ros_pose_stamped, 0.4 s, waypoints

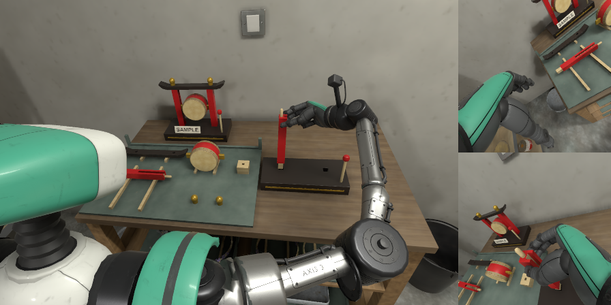R 641 -349 997, 0 89 -45, 100 -4 -7, 18, tips 14 28 125, 25 60 126, 6 62 125, -10 43 56, -22 42 51. L 379 302 1032, 0 0 -100, -100 0 0, 96, tips 15 12 123, 21 -106 124, 4 -106 125, -12 -107 122, -28 -104 102. Base. Camera -79 -332 1436, 78 17 -61, 15 -98 -9
right_pose: {position: {x: 0.6411, y: -0.3493, z: 0.9972}, orientation: {x: -0.627, y: -0.574, z: -0.357, w: 0.386}}
right_gripper: {position: 0.0181}
right_thumb: {thumb_x: 0.0141, thumb_y: 0.0280, thumb_z: 0.1245}
right_index: {index_x: 0.0253, index_y: 0.0602, index_z: 0.1260}
right_middle: {middle_x: 0.0056, middle_y: 0.0620, middle_z: 0.1250}
right_ring: {ring_x: -0.0101, ring_y: 0.0429, ring_z: 0.0562}
right_little: {little_x: -0.0218, little_y: 0.0416, little_z: 0.0511}
left_pose: {position: {x: 0.3789, y: 0.3024, z: 1.0319}, orientation: {x: 0.707, y: -0.707, z: 0.000, w: 0.000}}
left_gripper: {position: 0.0960}
left_thumb: {thumb_x: 0.0151, thumb_y: 0.0120, thumb_z: 0.1231}
left_index: {index_x: 0.0211, index_y: -0.1057, index_z: 0.1242}
left_middle: {middle_x: 0.0040, middle_y: -0.1062, middle_z: 0.1253}
left_ring: {ring_x: -0.0125, ring_y: -0.1069, ring_z: 0.1215}
left_little: {little_x: -0.0281, little_y: -0.1044, little_z: 0.1022}
base: {forward: 0.0000, left: 0.0000, turn_left: 0.000}

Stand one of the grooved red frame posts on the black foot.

right_pose: {position: {x: 0.6417, y: -0.3495, z: 0.9869}, orientation: {x: -0.627, y: -0.575, z: -0.358, w: 0.385}}
right_gripper: {position: 0.0036}
right_thumb: {thumb_x: 0.0178, thumb_y: 0.0543, thumb_z: 0.1154}
right_index: {index_x: 0.0215, index_y: 0.0453, index_z: 0.1205}
right_middle: {middle_x: 0.0052, middle_y: 0.0498, middle_z: 0.1193}
right_ring: {ring_x: -0.0104, ring_y: 0.0425, ring_z: 0.0560}
right_little: {little_x: -0.0211, little_y: 0.0408, little_z: 0.0519}
left_pose: {position: {x: 0.3788, y: 0.3024, z: 1.0319}, orientation: {x: 0.707, y: -0.707, z: 0.000, w: 0.000}}
